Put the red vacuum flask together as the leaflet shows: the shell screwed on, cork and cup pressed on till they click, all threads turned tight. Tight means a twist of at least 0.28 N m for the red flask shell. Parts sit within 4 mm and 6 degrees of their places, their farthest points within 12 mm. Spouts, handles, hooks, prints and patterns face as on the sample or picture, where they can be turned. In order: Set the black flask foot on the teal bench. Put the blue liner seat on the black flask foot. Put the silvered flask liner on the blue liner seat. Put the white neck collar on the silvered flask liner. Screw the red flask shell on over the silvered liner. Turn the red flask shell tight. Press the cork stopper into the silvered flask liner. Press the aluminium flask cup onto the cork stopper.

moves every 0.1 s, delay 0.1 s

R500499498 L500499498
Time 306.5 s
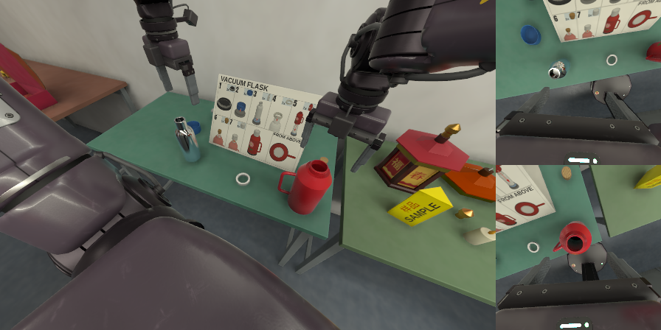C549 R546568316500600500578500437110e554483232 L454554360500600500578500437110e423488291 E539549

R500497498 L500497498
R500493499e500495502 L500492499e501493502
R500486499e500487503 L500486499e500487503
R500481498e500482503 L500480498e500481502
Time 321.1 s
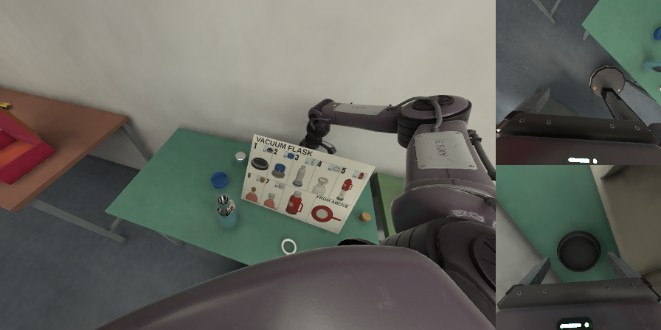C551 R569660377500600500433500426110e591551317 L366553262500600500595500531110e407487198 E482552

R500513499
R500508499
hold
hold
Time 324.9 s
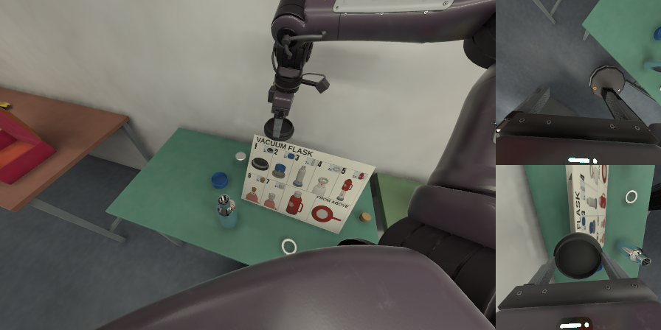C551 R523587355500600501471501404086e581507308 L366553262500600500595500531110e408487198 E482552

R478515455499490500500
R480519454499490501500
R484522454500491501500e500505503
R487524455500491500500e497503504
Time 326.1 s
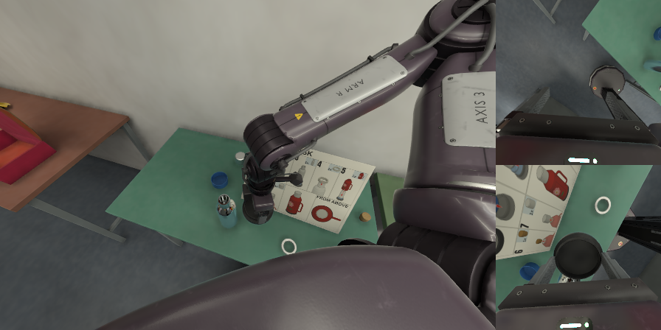C551 R508626301501600500519500402086e569519320 L366553262500600500595500531110e408487199 E482552

R502549481500492500500
R502550487500494501500e483542515
R502547492500496501500e489544511
R503542495500497500500e490537507
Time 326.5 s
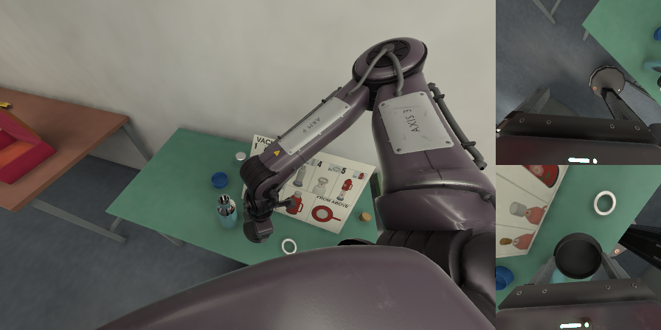C551 R509648294501600500529500404086e560536326 L366553262500600500595500531110e408487198 E482552

R503530497e497529504
R501517499e504523502
R501507500e505513500 Le499500503
R501502499
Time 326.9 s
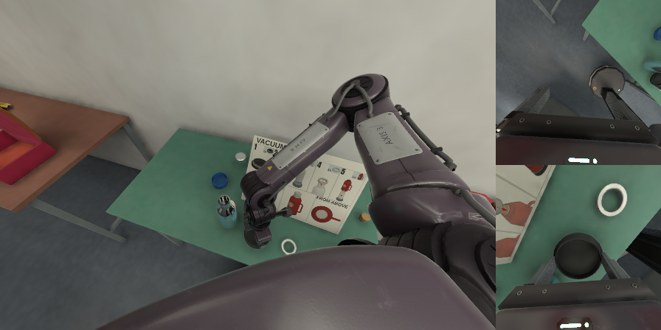C551 R509658294501600500531500405086e560547327 L366554262500600500595500531110e407487198 E482552

hold
hold
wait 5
R502499500
hold
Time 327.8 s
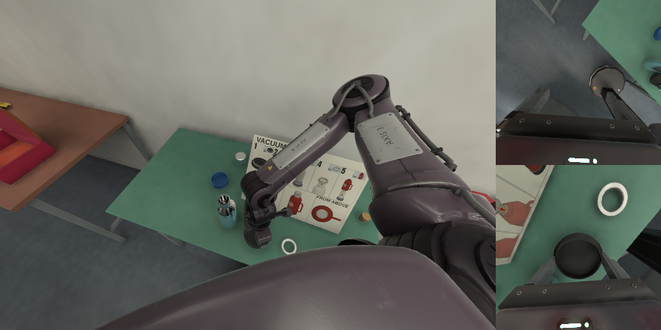C551 R509658294501600500531500405086e560547327 L366553262500600500595500531110e408487198 E482552

hold
hold
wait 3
R502503499500500501500
R502506499
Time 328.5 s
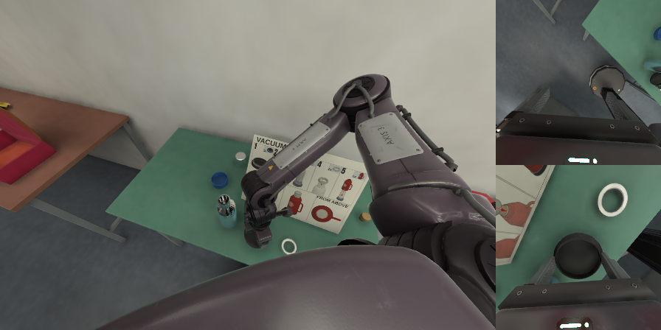C551 R510658294500600500531500405086e561547327 L366553262500600500595500531110e408487198 E482552

R502509499
R501510499e504513501
R501509499e506516499
R501507499e504512499
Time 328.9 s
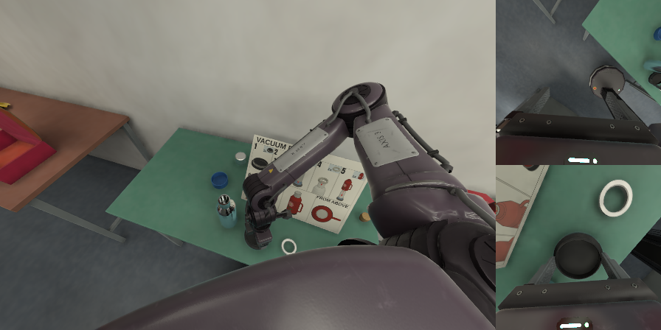C551 R510663294500600500531500405086e562552327 L366553262500600500595500531110e408487198 E482552

hold
hold
hold
R501501499500500501518
hold
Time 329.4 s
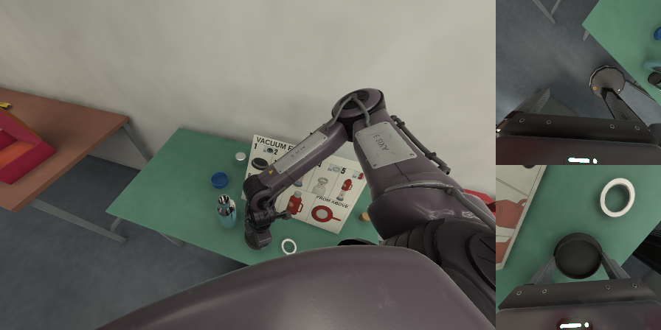C551 R510663294500600500531500405086e563553327 L366554262500600500595500531110e408487198 E482552

hold
hold
hold
hold
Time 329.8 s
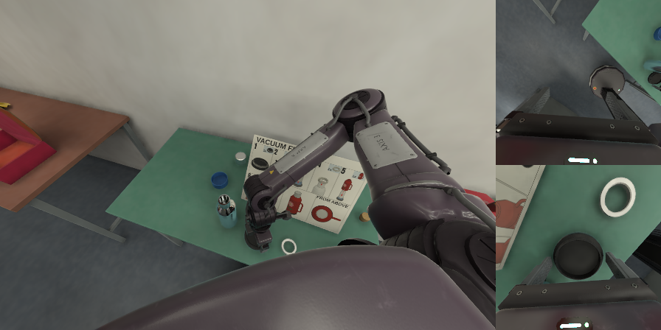C551 R510664294499600500531500405104e563554327 L366554262500600500595500531110e408487198 E482552

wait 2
R500493502
R500485505
R498474510
R496464516
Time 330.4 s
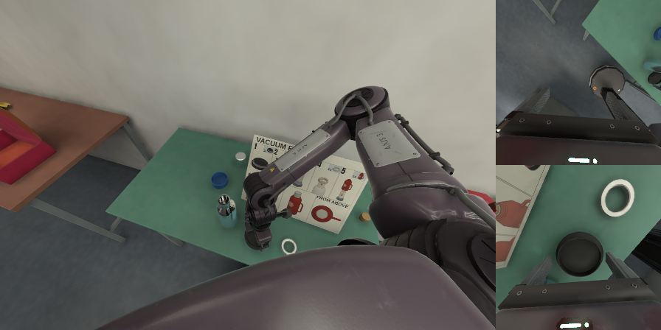C551 R509657296499600500531500405104e565549327 L366554262500600500595500531110e408487198 E482552

R492461525
R490463533500500500497
R488468540
R485473544
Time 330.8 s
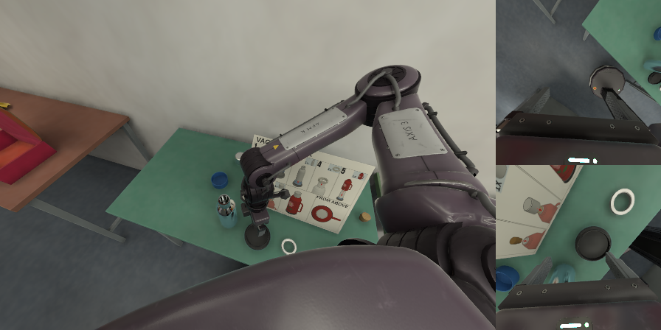C551 R505643308499600500531500405104e568538325 L366554262500600500595500531110e408487198 E482552

R481480545
R477486545e479489501
R472494543e470495503
R467501541501500500500
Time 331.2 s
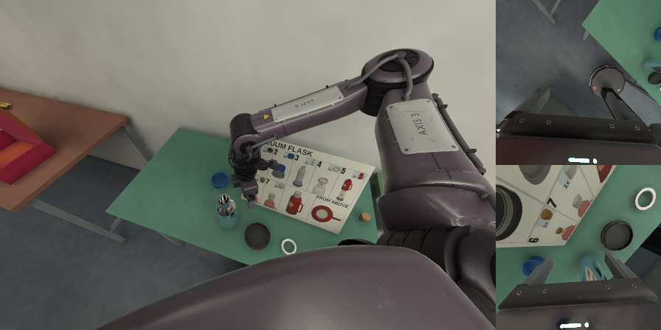C551 R495635328500600500531500405101e561533326 L366553262500600500595500531110e408487198 E482552

R465508537
R464513535
R464518533
R466524530501500500500
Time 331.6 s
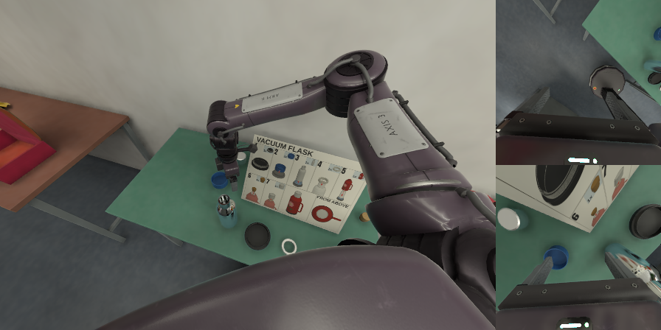C551 R479639344500600500531500405101e542539326 L366553262500600500595500531110e408487198 E482552

R472531524
R480533517
R489526510
R495518505
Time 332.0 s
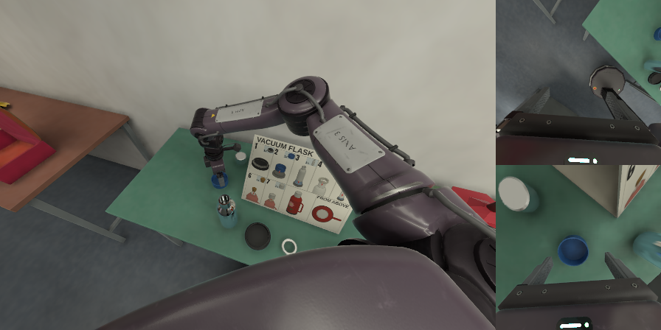C551 R468652354500600500531499405101e527549322 L366553262500600500595500531110e408487198 E482552

R500508501
R501502499
hold
hold
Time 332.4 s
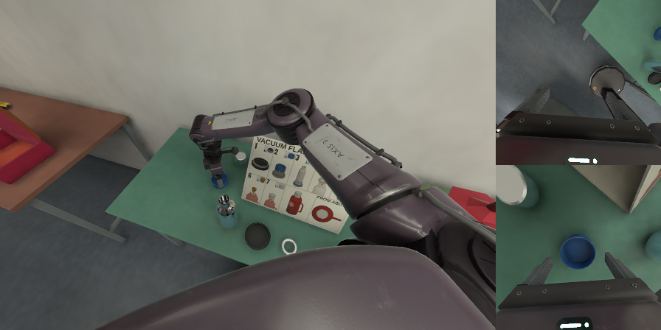C551 R467655355500600500531500405101e525551322 L366553262500600500595500531110e408487198 E482552

hold
R502503500
R502507500
R503512500
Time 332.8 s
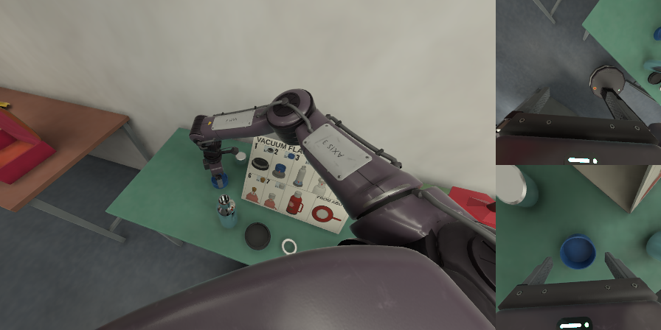C551 R467657355500600500531500405101e525552322 L366553262500600500595500531110e408487198 E482552

R503515501500499500500
R502514500
R501509499
R501504499
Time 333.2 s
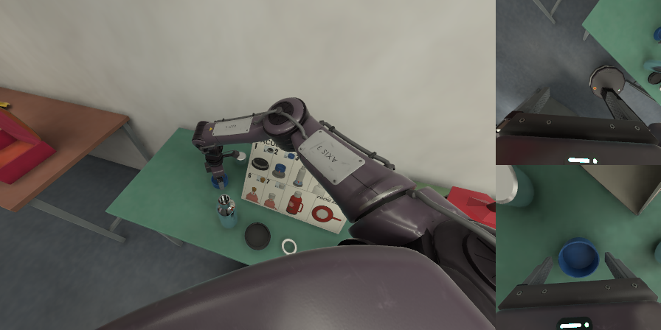C551 R467663355500600500532500405101e523556320 L366553262500600500595500531110e408487198 E482552

hold
hold
hold
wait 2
R502498499500501500484
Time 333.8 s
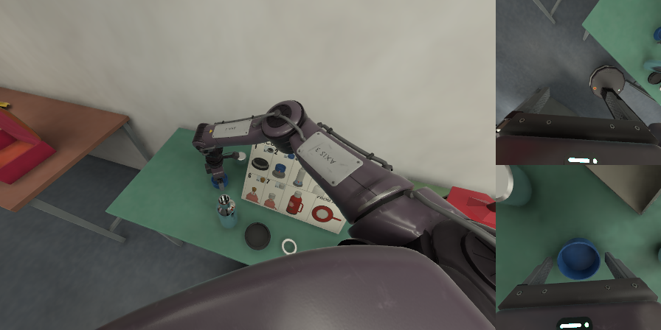C551 R467664355500600500532500405101e523557320 L366553262500600500595500531110e408487198 E482552

R502498499500501501472
hold
hold
hold
